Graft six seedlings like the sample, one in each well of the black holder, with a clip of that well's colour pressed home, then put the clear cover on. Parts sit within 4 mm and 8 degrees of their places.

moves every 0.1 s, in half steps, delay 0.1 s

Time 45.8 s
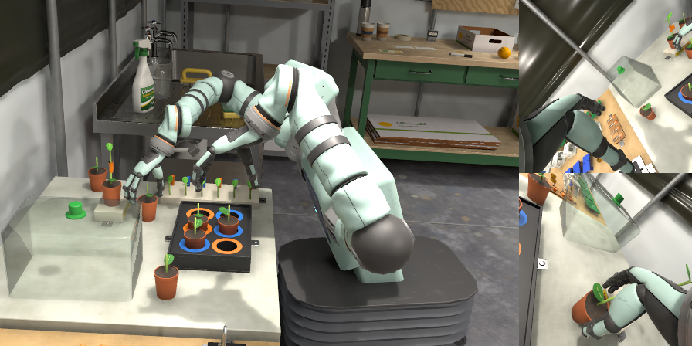C523 R441659578500600500423500436063t513501605i518577606m503577605e483608664 L493604486500600500599500512081t513510603i518411604m503410605e554604443

R502510502
hold
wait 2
Rt500503500i500497500m501495500
hold
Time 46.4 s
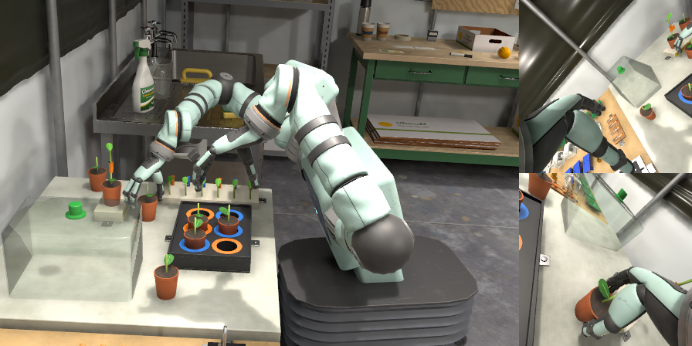C523 R441661578500600500423500436063t513502605i518577606m503577605e482610664 L493604486500600500599500512081t513510603i518411604m503410605e554604443

Rt500503500m500495500
Rt500503500i500497500m500495500
Rt500503500m500495500
Rt500503500i500497500m500495500
Rt500503500i500497500m500495500
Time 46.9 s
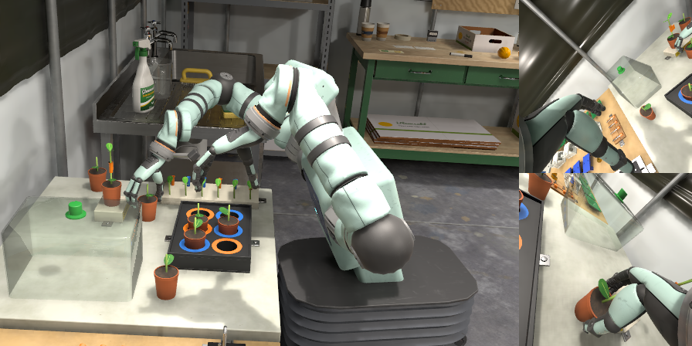C523 R441661578500600500423500436053t513505605i518573606m504570606e482610664 L493604486500600500599500512081t513510603i518411604m503410605e554604443

Rt500503500i500497500m500495500
Rt500504500i500497500m500494500
Ri500496500m500494500
Rt500499500i500496500m500497500
